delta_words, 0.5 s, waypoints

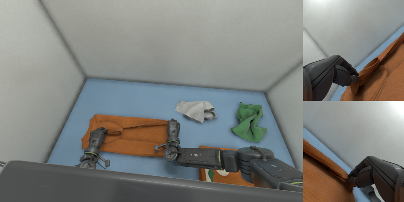R 101 697 300, 6 75 66, 7 -66 75, 0, tips 12 34 104, 18 42 105, 2 41 106, -11 38 102, -24 40 92. L -240 681 243, 6 76 65, -7 65 -75, 0, tips 12 -34 105, 18 -43 106, 3 -40 105, -11 -38 102, -24 -40 92. Base. Head 6 57. Camera 1527, 0 84 54, 100 0 0

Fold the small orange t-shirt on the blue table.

R down 2 near 1 tipaway 0t506533481i497480489m503490495r500500500l500500500 L left 1 down 10 near 5 tipaway 1t505465480i497521489m502510495l500500500 B500500500
